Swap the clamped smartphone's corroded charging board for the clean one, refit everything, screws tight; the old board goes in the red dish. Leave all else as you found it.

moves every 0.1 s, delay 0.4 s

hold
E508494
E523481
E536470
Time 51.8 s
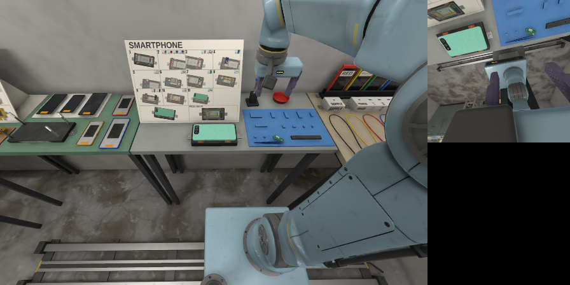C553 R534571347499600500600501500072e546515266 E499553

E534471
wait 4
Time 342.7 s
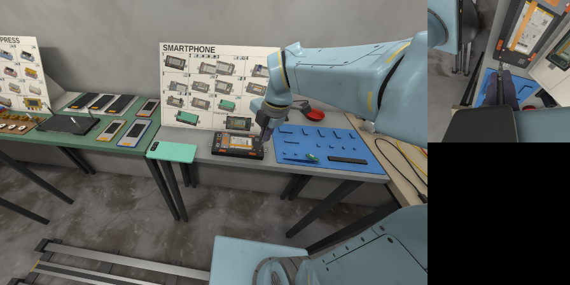C545 R539585337499600500454499589007e550518258 E508546

hold
R500502500500521500500
R499503500500541500500
R499502500500547500500
R498501500500548499500
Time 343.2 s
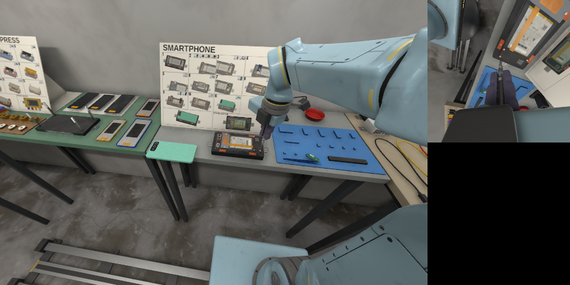C545 R539583337499600500451500587007e550518258 E508546

R498500500500548499500
R499500500501548500500
R500500500501547500500
R499500501500548500500
R499500501500548500500
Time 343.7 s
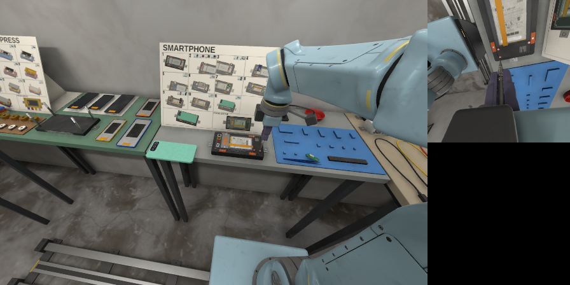C545 R539584337499600500525500597007e550518258 E508546

R499500501500548499500
R499500502500548499500
R499501502500548500500
R500501502500548500500
R500500502500548500500
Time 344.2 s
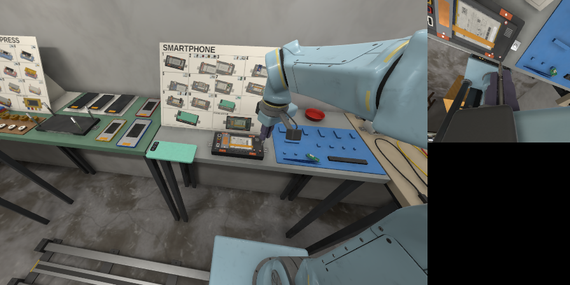C545 R538584337500600501595500531007e549518258 E508546

R500500502500547500500
R501500501500548500500
R502500501500548500500
R501500500501548500500
R501500500501547500500
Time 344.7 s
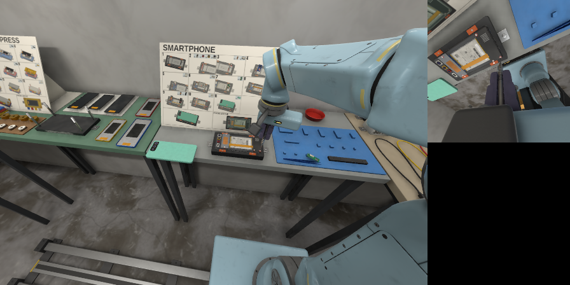C545 R538584338501600500588500452007e549518259 E508546

R501500500500548500500
R501500500500550500500
R502500500500550500500
R502500499501550500500
R501501499501550500500
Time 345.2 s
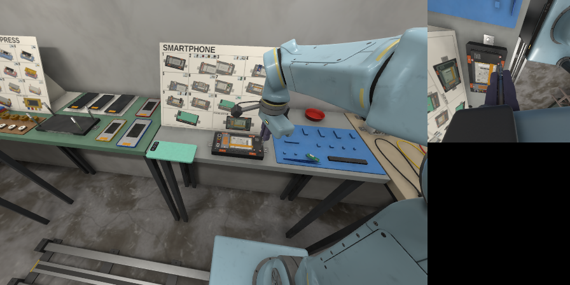C545 R539584339501600500506500400007e549518260 E508546

R501500499500550500500
R501500500500547500500
R501502499501527500500
R500504499501502500500
R500504500500488500500
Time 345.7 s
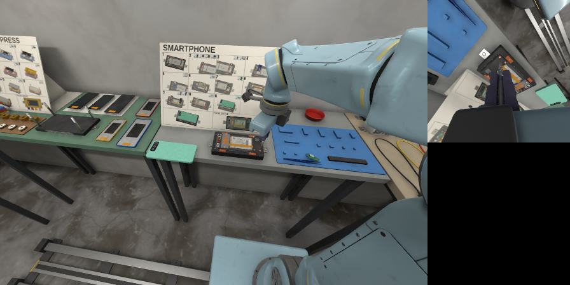C545 R539584338501600499428500430007e549518259 E508546

R499505501499481500500
R499505502499470500500
R499505502499458500500
R499505501500452501500
R499505501500450501500
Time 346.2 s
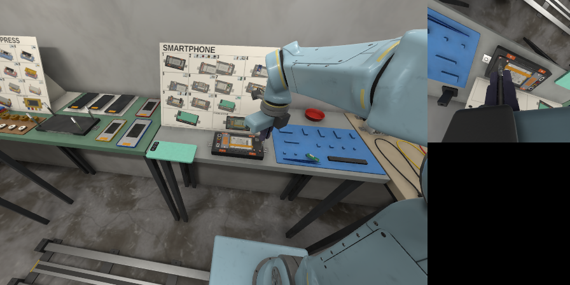C545 R540585338500600500418500443007e549518259 E508546

R499505500500451500500
R498505500500450499500
R498505500500451499500
R499505500499451500500
R499505500499451500500
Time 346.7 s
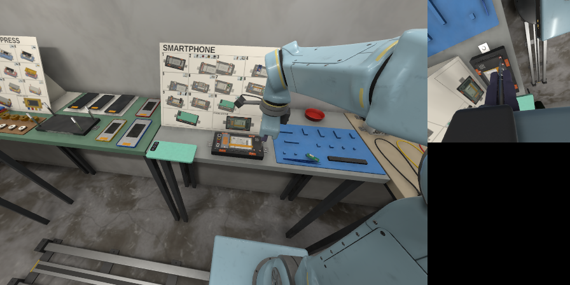C545 R539585339500600500489500401007e549518260 E508546

R499505500499450500500
R499505499500450500500
R499505499500450500500
R499505499500450500500
R500505499499450500500
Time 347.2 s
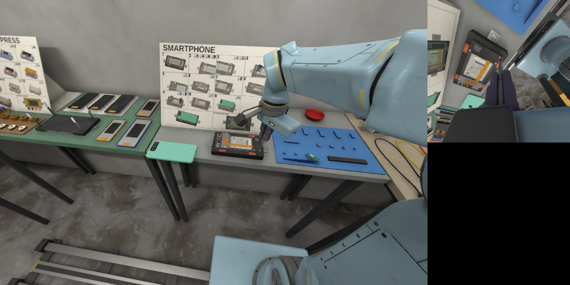C545 R538585338500600501566500425007e549518259 E508546

R500505499500451500500
R500505499500450500500
R500505499500450500500
R501505498500450500500
R502505499500450501500
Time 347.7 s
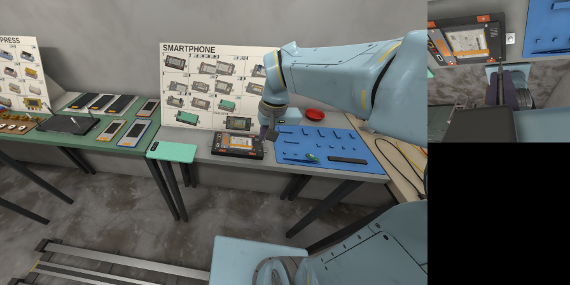C545 R538585338500600501599500517007e549518259 E508546

R502505500499450501500
R501505500499450500500
R501505500500451500500
R501505500500450500500
R501504501499453500500
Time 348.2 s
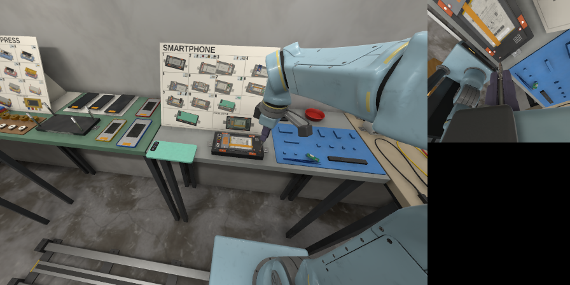C545 R539585337499600500545500589007e550518258 E508546

R501500501499469500500
R501496500
R500495500500497500500
R500497500500499500500
hold
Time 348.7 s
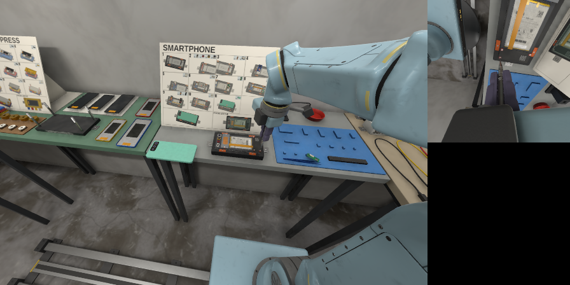C545 R539585337500600499467501594007e550518258 E508546

hold
R500501500500520500500
R499502499501540500500
R498502500501547500500
R498501500500547500500
R499501500500547500500
